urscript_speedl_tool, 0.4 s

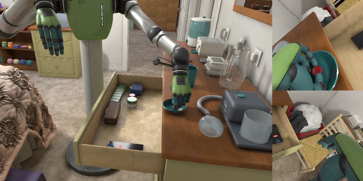R -285 221 768, 0 100 0, 47 0 -88, 96, tips 15 -12 123, 21 106 124, 4 106 125, -13 107 122, -28 104 102. L 178 461 755, 0 100 0, 5 0 100, 9, tips 17 -30 106, 18 -63 108, 7 -44 66, -10 -42 59, -21 -41 54. Camera 626, 2 45 89, 100 -4 0

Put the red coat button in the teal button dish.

speedl(in_tool([0.000, 0.000, 0.000, 0.00, 0.00, 0.00]), a=5) # right
rq_move(0) # right
set_thumb([0.000, 0.000, 0.000]) # right
set_index([0.000, 0.000, 0.000]) # right
set_middle([0.000, 0.000, 0.000]) # right
set_ring([0.000, 0.000, 0.000]) # right
set_little([0.000, 0.000, 0.000]) # right
speedl(in_tool([0.000, 0.000, -0.011, 0.00, 0.00, 0.00]), a=5) # left
rq_move(226) # left
set_thumb([0.000, 0.013, 0.005]) # left
set_index([0.000, -0.012, 0.003]) # left
set_middle([0.000, 0.000, 0.000]) # left
set_ring([0.000, 0.000, 0.000]) # left
set_little([0.000, 0.000, 0.000]) # left
